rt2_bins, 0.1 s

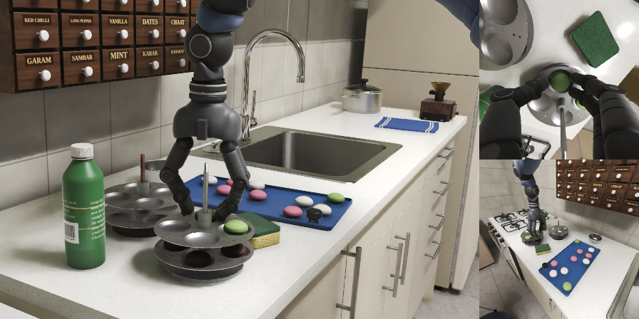R 624 -264 997, 0 0 -100, -100 4 0, 37, tips 0 -31 176, 15 29 178, -15 29 178. Camera 501 608 1307, 7 -96 -25, -100 -9 4

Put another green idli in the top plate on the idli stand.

0 128 128 128 128 128 128 185 128 128 128 128 128 128 128 128 128
